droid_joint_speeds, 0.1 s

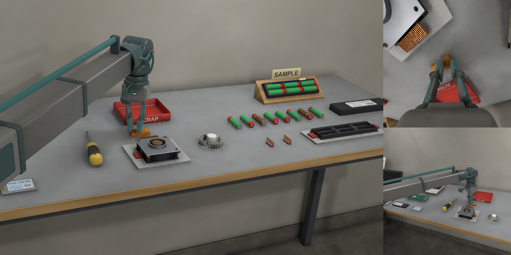R joints -47 93 219 219 0 -93 -10, 668 650 830, 0 0 -100, -84 55 0, 16. Torso joints 527. Camera 193 -714 1501, 39 82 -42, 91 -40 7

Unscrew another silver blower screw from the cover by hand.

[0.00, 0.03, 0.001, 0.001, 0.00, -0.03, 0.00, 0.83, 0.000]
